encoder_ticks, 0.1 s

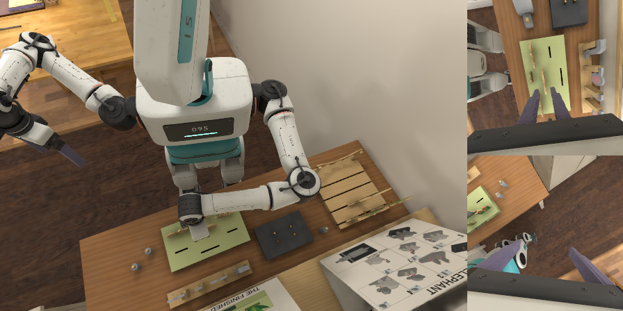R joints 70 138 -37 132 -51 107 -144, 130 -439 320, 0 0 -100, -48 -88 0, 128. L joints 91 6 -88 97 -89 91 13, 378 -48 144, 1 -1 -100, 98 21 0, 30. Torso joints 386. Base. Camera 543 21 1008, -44 9 -90, 16 99 3
2849,3615,1624,3548,1463,3265,405,128,3079,2116,1043,3147,1030,3087,2197,30,386,0,0,2048

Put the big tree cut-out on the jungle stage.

2849,3615,1626,3548,1462,3265,406,128,3085,2221,1051,3222,1044,3100,2167,30,386,0,0,2048
